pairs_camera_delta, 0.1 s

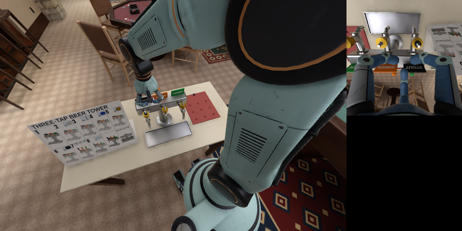R -110 -66 554, -1 53 85, -98 -18 10, 27, tips 0 -21 133, 19 11 133, -19 11 133. Base. Camera 741, 0 -53 -85

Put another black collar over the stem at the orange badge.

position x=+35 y=-42 z=+8 rotation rx=+0.1 ry=+0.3 rz=-0.1 grip=-1 thumb thumb_x=+0 thumb_y=+0 thumb_z=+0 index index_x=+0 index_y=+0 index_z=+0 middle middle_x=+0 middle_y=+0 middle_z=+0
